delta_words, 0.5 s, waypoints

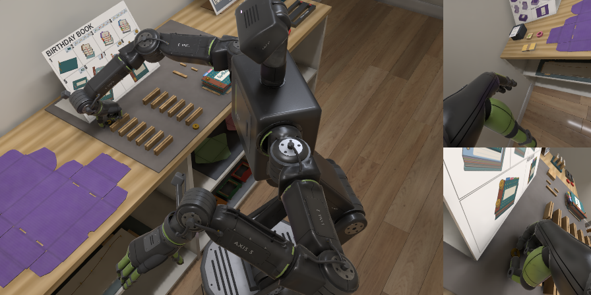R -440 1188 1253, 0 100 1, 51 0 86, 6, tips 17 31 107, 18 61 108, 6 43 74, -10 40 66, -21 39 60. L -164 892 492, 0 100 1, 97 0 23, 96, tips 15 12 123, 21 -106 124, 4 -106 125, -13 -107 122, -28 -104 102. Base. Camera 1990, -1 73 69, 100 2 0

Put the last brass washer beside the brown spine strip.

R left 1 up 5 near 1 tipaway 0 close 6t500503498i500496498m500500495r500500495l500500497 L left 1 tipaway 0 B500500500
